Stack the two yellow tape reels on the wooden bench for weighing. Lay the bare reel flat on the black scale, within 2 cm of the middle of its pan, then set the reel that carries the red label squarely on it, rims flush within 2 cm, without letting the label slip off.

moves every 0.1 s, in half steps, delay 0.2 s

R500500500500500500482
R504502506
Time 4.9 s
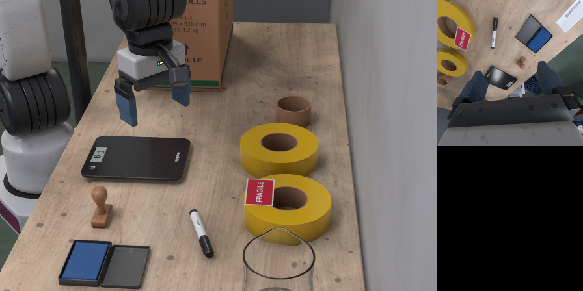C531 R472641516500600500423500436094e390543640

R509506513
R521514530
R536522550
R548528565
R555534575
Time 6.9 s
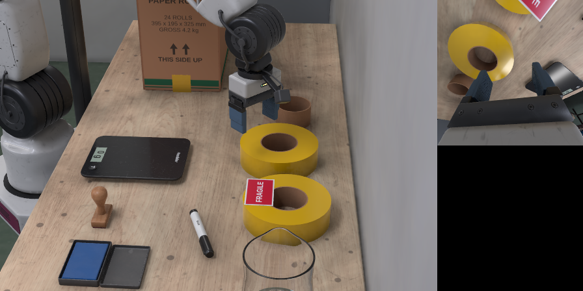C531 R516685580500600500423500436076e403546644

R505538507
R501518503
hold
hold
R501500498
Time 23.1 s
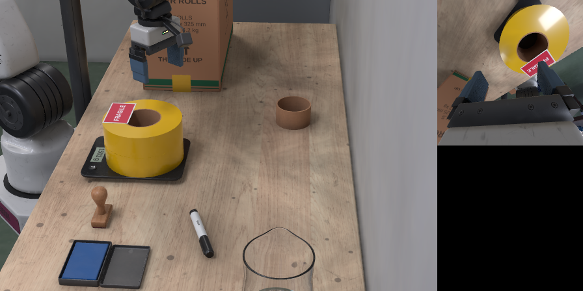C531 R465664602500600500435500424094e346547678

hold
hold
hold
hold
hold
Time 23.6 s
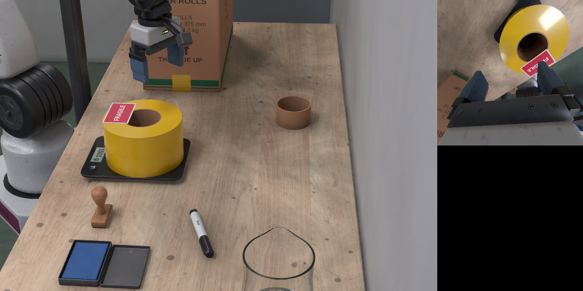C531 R465664602500600500435500424094e346547678

hold
hold
hold
hold
hold
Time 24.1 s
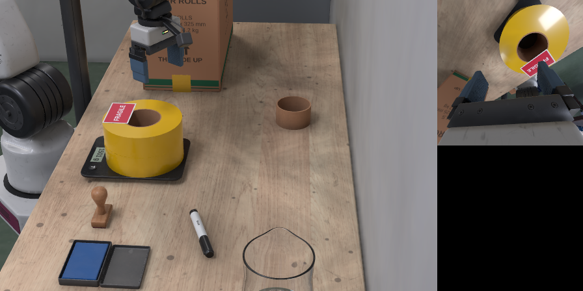C531 R465664602500600500435500424094e346547678

done
